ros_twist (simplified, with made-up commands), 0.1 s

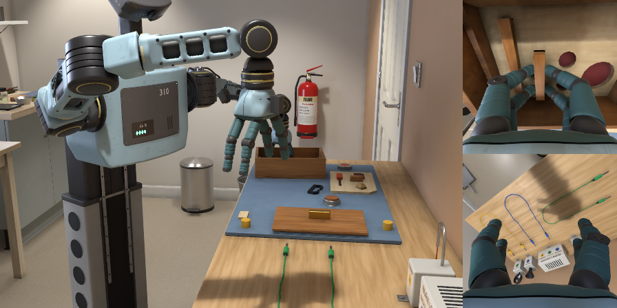R 551 -141 1135, 0 0 -100, 0 100 0, 112, tips 19 -66 131, 19 66 131, -19 66 131, -19 -66 131. L 81 651 869, -1 0 -100, 84 53 0, 11, tips 19 13 130, 19 -14 131, -19 -13 131, -19 14 131. Base. Camera 1113 -918 1393, -61 75 -25, 78 62 -1

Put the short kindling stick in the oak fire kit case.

right_twist: {linear: {x: 0.000, y: 0.000, z: 0.000}, angular: {x: 0.00, y: 0.00, z: 0.00}}
right_gripper: {position: 0.112}
right_thumb: {thumb_x: 0.000, thumb_y: 0.000, thumb_z: 0.000}
right_index: {index_x: 0.000, index_y: 0.000, index_z: 0.000}
right_middle: {middle_x: 0.000, middle_y: 0.000, middle_z: 0.000}
right_ring: {ring_x: 0.000, ring_y: 0.000, ring_z: 0.000}
left_twist: {linear: {x: 0.001, y: 0.001, z: -0.020}, angular: {x: 0.00, y: 0.00, z: 0.00}}
left_gripper: {position: 0.000}
left_thumb: {thumb_x: 0.000, thumb_y: 0.000, thumb_z: 0.000}
left_index: {index_x: 0.000, index_y: 0.000, index_z: 0.000}
left_middle: {middle_x: 0.000, middle_y: 0.000, middle_z: 0.000}
left_ring: {ring_x: 0.000, ring_y: 0.000, ring_z: 0.000}
cmd_vel: {linear: {x: 0.000, y: 0.000}, angular: {z: 0.00}}
